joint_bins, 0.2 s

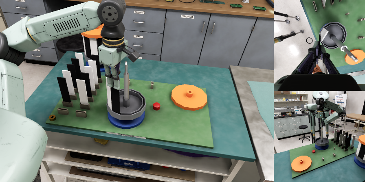R joints -39 120 60 103 51 109 24, 571 -153 242, -1 1 -100, 98 -22 -1, 3. Torso joints 601. Base. Camera 43 -368 693, 73 19 -65, 27 -96 3

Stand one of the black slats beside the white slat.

129 127 130 127 130 127 129 0 128 128 128 128
